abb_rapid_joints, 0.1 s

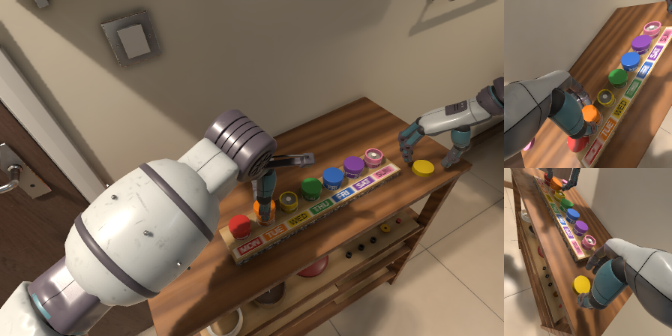R joints 140 88 -107 137 -99 51 -168, 540 -289 46, 0 -1 -100, 77 64 0, 62, tips 22 17 153, 30 99 155, 5 99 155. L joints 117 57 -75 130 72 -81 47, 606 136 81, -17 8 -98, -89 42 19, 41, tips 21 -26 153, 30 -87 155, 6 -86 154. Torso joints 282. Camera 245 283 609, 65 -23 -73, -45 -89 -11
T_ROB_R: MoveAbsJ [140.1,88.2,-107.3,137.4,-99.5,51.2,-168.3], vmax, fine, tool0;
T_ROB_R: g_MoveTo 61.9;
T_ROB_R: Set_thumb [21.6,16.8,153.2];
T_ROB_R: Set_index [30.1,99.5,154.7];
T_ROB_R: Set_middle [5.5,98.7,154.5];
T_ROB_L: MoveAbsJ [116.9,56.6,-74.7,130.2,72.0,-81.4,47.4], vmax, fine, tool0;
T_ROB_L: g_MoveTo 40.6;
T_ROB_L: Set_thumb [21.2,-25.8,153.3];
T_ROB_L: Set_index [30.0,-87.3,155.0];
T_ROB_L: Set_middle [5.6,-86.3,154.4];
Set_torso [281.9];

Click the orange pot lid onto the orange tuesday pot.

T_ROB_R: g_MoveTo 62.3;
T_ROB_R: Set_thumb [21.5,16.6,153.2];
T_ROB_R: Set_index [30.1,99.3,154.7];
T_ROB_R: Set_middle [5.5,98.8,154.6];
T_ROB_L: MoveAbsJ [116.6,57.2,-74.6,130.9,71.7,-81.2,47.5], vmax, fine, tool0;
T_ROB_L: g_MoveTo 25.6;
T_ROB_L: Set_thumb [23.5,-46.4,149.4];
T_ROB_L: Set_index [29.3,-72.5,151.7];
T_ROB_L: Set_middle [6.0,-79.5,152.5];
